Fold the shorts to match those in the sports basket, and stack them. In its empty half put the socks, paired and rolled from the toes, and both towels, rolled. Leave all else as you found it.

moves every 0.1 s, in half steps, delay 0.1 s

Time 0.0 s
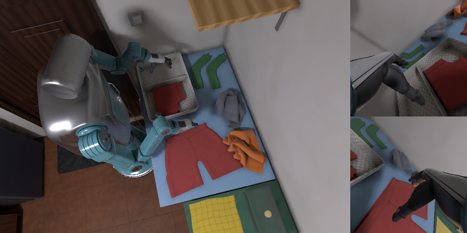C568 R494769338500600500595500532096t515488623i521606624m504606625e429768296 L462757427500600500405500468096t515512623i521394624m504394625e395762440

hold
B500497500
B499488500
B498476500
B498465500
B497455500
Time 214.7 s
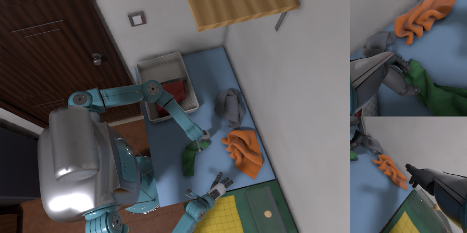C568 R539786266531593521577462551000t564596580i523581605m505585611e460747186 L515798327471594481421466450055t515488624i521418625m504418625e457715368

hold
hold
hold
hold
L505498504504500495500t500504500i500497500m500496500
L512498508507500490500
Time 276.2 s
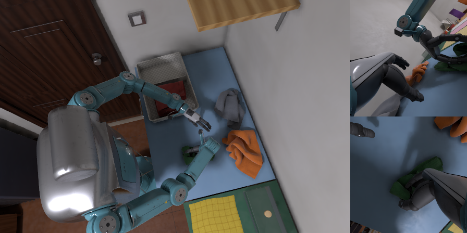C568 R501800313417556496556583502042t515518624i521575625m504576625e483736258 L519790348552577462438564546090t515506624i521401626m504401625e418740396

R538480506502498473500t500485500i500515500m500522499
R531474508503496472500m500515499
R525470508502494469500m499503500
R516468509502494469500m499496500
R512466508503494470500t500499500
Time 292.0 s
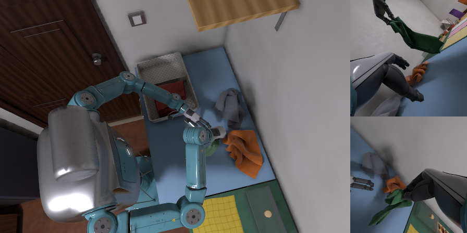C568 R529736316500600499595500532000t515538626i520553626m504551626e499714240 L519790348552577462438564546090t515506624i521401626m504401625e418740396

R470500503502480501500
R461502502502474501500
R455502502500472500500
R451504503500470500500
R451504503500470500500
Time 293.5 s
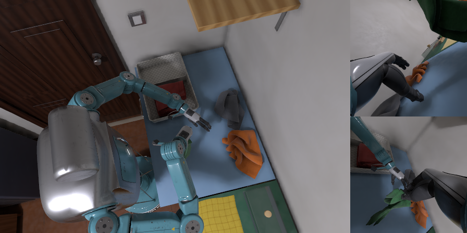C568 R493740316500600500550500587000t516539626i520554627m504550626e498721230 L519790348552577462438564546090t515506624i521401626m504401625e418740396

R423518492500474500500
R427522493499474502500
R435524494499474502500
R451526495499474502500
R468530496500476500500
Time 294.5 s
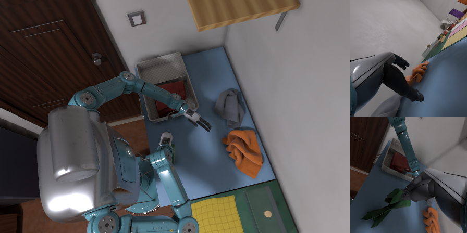C568 R474756314500600500517500599000t517539626i520554627m504550625e493731225 L519790348552577462438564546090t515506624i521401626m504401625e418740396

R547546498500518500500
R551544498500518500500e493508483
R554544496500518500500
R556540497500518500500
R553538498500518500500
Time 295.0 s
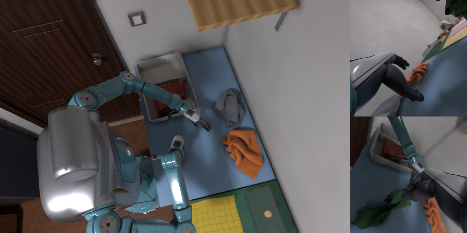C568 R487769314499600500531500595000t517539626i520554627m504550625e490735220 L519790348552577462438564546090t515506624i521401626m504401625e418740396

R551536498501520498500
R545534498501520498500
R540530498500524500500
R538528500500526500500
R534528498501528498500
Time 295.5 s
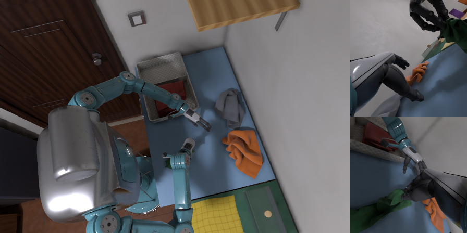C568 R500779313499600500551500586000t516539626i520554627m504550625e487739220 L519790348552577463438564546090t515506624i521401626m504401625e418740396

R532526500501530498500
R530526499500530500500
R530524499500530500500
R530522499501530498500
R530522499501530498500
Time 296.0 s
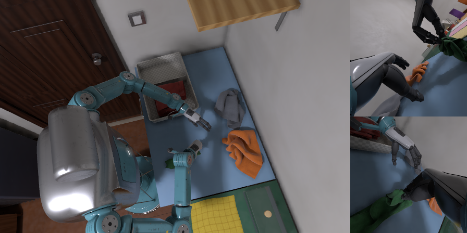C568 R509786313499600500572500570000t516539626i520554627m504550625e484743223 L519790348552577463438564546090t515506624i521401626m504401625e418740396

R527522500500528500500
R528522498500528500500
R530522499500530500500e495506522
R530522499500530500500
R530522499501528498500
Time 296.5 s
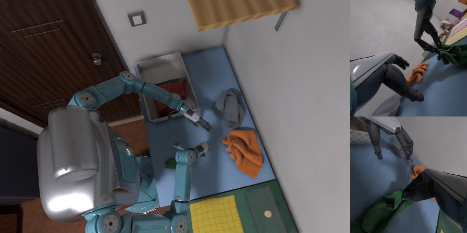C568 R515791313499600501586500551000t516539626i520553626m504550625e483746227 L519790348552577463438564546090t515506624i521401626m504401625e418740396

R532524498499528497500
R532524500498530499500
R534524500500530500500
R534524498500530500500
R534526498500528500500
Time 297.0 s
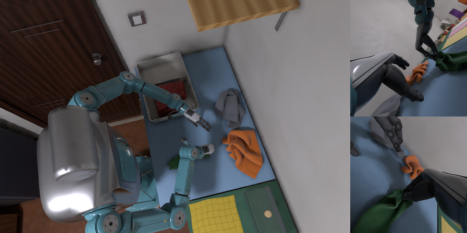C568 R525798313499600500597500523000t515539626i520553626m504550626e480747237 L519790348552577463438564546090t515506624i521401626m504401625e418740396

R534524500501528498500
R534522500501528498500
R528518498500524500500
R520514498500518500500
R511508499
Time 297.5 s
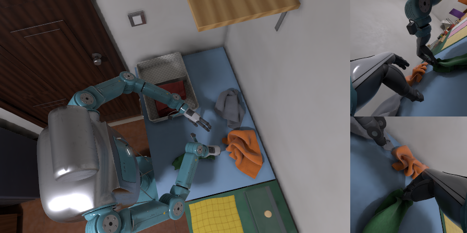C568 R533804312499600500600501500000t515539626i520553626m504550626e479747245 L519790348552577463438564546090t515506624i521401626m504401625e418740396

hold
hold
hold
R500508500499500497500
R499514502
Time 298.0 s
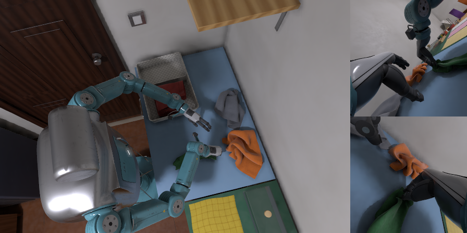C568 R534805312500600500600500498000t515539626i520553626m504550626e479747246 L519790348552577462438564546090t515506624i521401626m504401625e418740396

hold
R498504499
hold
hold
hold
Rt503528488i499482492m501494496
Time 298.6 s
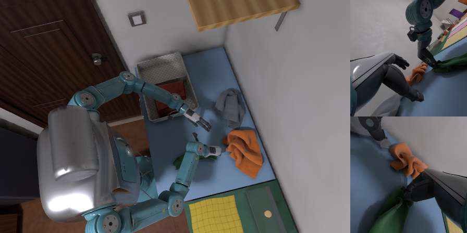C568 R534806313501600500600499498000t515539626i520553626m504550626e478747247 L519790348552577462438564546090t515506624i521401626m504401625e418740396

Rt501510496i501497498m500506499
Rt500487499i499515499m500515500
Rt499480499i497521500m500518500
Rt500476498i498520499m500517499
Rt500481498m500512500
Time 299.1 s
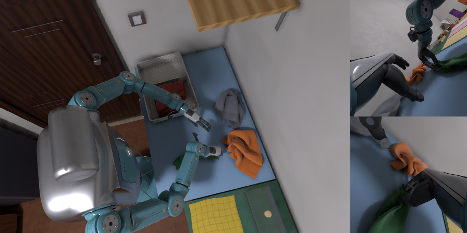C568 R534806312501600500600499498024t515528625i522567626m504566625e478747246 L519790348552577462438564546090t515506624i521401626m504401625e418740396

Rt500487498m500506500
Rt500492499i500501500
Rt500500501
Rt500505501
Rt500507501
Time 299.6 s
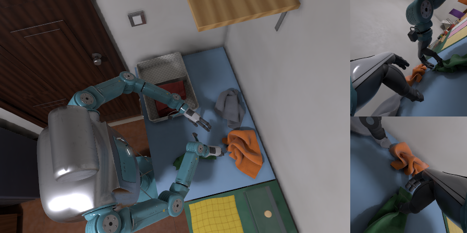C568 R534806312501600500600499498047t515513623i522575625m504575625e478747247 L519790348552577462438564546090t515506624i521401626m504401625e418740396

Rt500506501
Rt500504501
hold
R500490500t500504500i500496500m500495500
R500472500500498500500t500505500
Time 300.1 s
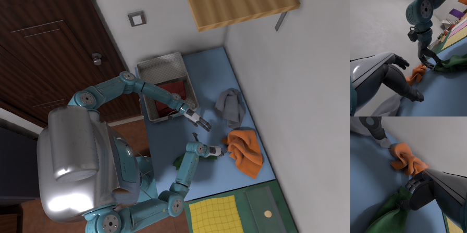C568 R534806312501600500600499498040t515520625i522574625m504574625e478747247 L519790348552577462438564546090t515506624i521401626m504401625e418740396

R498456499500496500500i500496500e516490484
R492448499499492502500t500509498i499495499e519488481
R480454498499486502500t500501500i500499500
R466470493500480500500
R447484487500476500500i500501501
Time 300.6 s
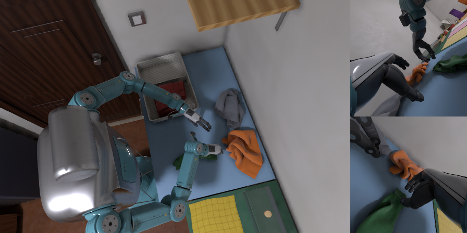C568 R530795312501600500600499508028t515526624i521569625m504570625e481746240 L519790348552577462438564546090t515506624i521401626m504401625e418740396

R430490484499474502500
R418492480499474502500
R411494478498474499500e486514445
R409496477500474500500e488510446
R413498476499474502500
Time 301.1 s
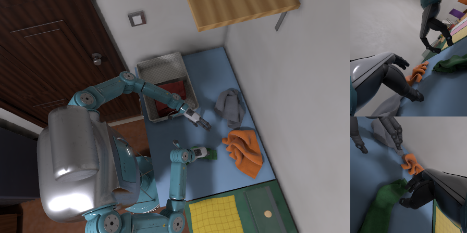C568 R508792306501600500595499531030t515525625i521569626m504570625e478750225 L519790348552577462438564546090t515506624i521401626m504401625e418740396

R418506476499476502500
R418516476499480502500
R429528479499484502500
R450542484500486500500
R473550491500490500500
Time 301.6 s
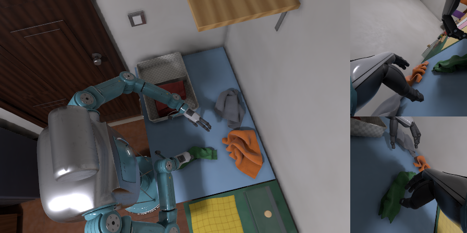C568 R490796301500600500589500546030t515525625i521569626m504570625e473753216 L519790348552577462438564546090t515506624i521401626m504401625e418740396

R489548496e492504493
R498534499e498502499
R502516501e498500499
hold
hold
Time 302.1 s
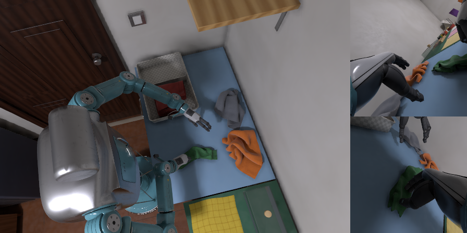C568 R488805300500600500587500549030t515525625i521569626m504570625e470755214 L519790348552577462438564546090t515506624i521401626m504401625e418740396

hold
R504504501
R505506504499498502500
R505504504
hold
hold
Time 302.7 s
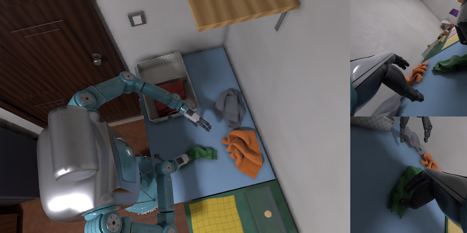C568 R489806301500600500587501550030t515525625i521569626m504570625e471754215 L519790348552577462438564546090t515506624i521401626m504401625e418740396

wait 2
R500504500
R501506498
R500506500
R500506500
R500506500
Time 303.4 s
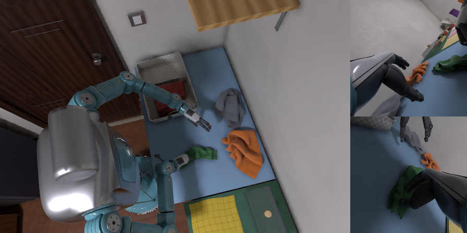C568 R489807301499600500587500550030t515525625i521569626m504570625e470755215 L519790348552577462438564546090t515506624i521401626m504401625e418740396

hold
hold
Rt500503500i500497500m500499501
R500504500t500506500i500494500m500496500
Rm500495500
R498504499t500506500i500494500m500495500
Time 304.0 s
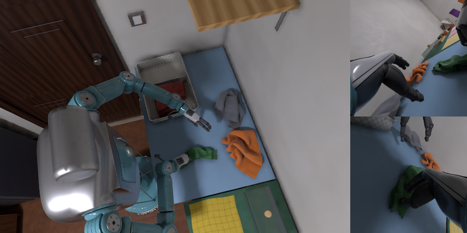C568 R489807301500600500587500550022t515528625i521565626m504566625e470755215 L519790348552577462438564546090t515506624i521401626m504401625e418740396

Rt500505500i500494500m500495500
Rt500505500i500494500m500495500
R501506498t500506500i500493500m500495500
Rt500506499i500493499m500495500
Rt500506499i500493499m500495500
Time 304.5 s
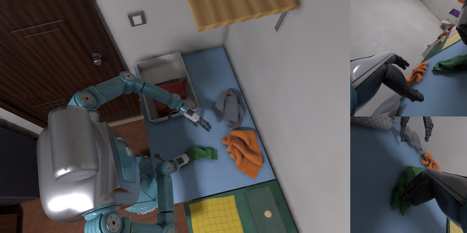C568 R489807301500600500587500550008t515535625i521557626m504559625e470755215 L519790348552577462438564546090t515506624i521401626m504401625e418740396

Rt500506499i500493499m500495500
R498504499t500505500m500495500
Rt500505500i500494499m500495500
Rt500501499i500498499m500495500
Rm500494499
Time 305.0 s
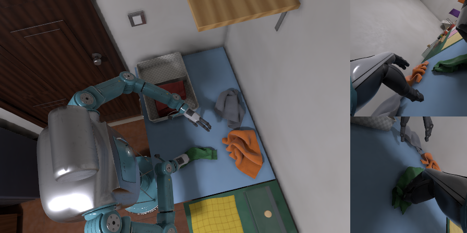C568 R489807301500600500587500550002t515537625i522553626m504554626e470755215 L519790348552577462438564546090t515506624i521401626m504401625e418740396

Rm500493499
Rt501511497i499493498m500497498
Rt502521493i498487495m501496496
Rt503530488i498482492m501493495
Rt504530487i498482491
